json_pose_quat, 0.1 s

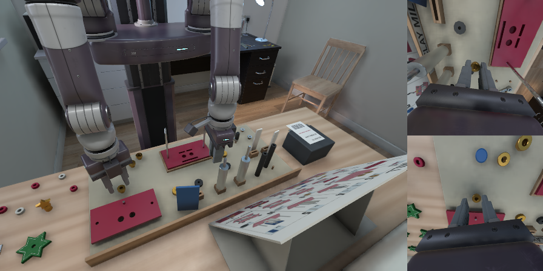R 448 -239 51, 0 0 -100, -24 97 0, 31. L 480 48 72, 1 0 -100, -99 14 -1, 21. Base. Camera 815 -184 497, -67 37 -65, 44 90 5
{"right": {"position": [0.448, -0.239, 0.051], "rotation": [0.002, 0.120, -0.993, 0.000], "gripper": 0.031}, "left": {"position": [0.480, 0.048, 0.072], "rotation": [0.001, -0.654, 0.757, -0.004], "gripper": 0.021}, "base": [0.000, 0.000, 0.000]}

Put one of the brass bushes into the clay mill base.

{"left": {"position": [0.446, 0.028, 0.092], "rotation": [0.001, -0.703, 0.711, 0.001], "gripper": 0.001}}
